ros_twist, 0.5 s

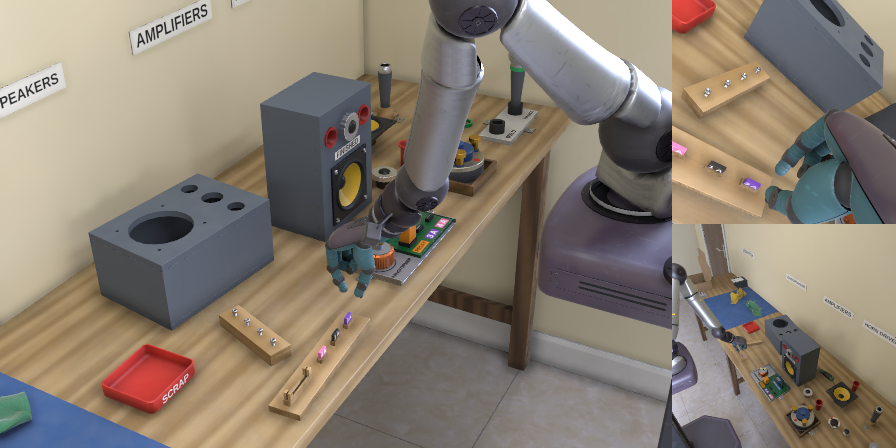R 446 126 885, 0 1 -100, 100 -1 0, 4, tips 15 33 125, 16 60 125, 6 44 74, -10 40 66, -22 39 60. Base. Camera -136 1123 1691, 45 -73 -51, -86 -50 -3

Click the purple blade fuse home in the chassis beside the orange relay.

twist: {linear: {x: 0.009, y: 0.011, z: -0.092}, angular: {x: 0.00, y: 0.00, z: 0.02}}
gripper: {position: 0.004}
thumb: {thumb_x: 0.000, thumb_y: 0.000, thumb_z: 0.000}
index: {index_x: 0.000, index_y: 0.000, index_z: 0.000}
middle: {middle_x: 0.000, middle_y: 0.000, middle_z: 0.000}
ring: {ring_x: 0.000, ring_y: 0.000, ring_z: 0.000}
little: {little_x: 0.000, little_y: 0.000, little_z: 0.000}
cmd_vel: {linear: {x: 0.000, y: 0.000}, angular: {z: 0.000}}
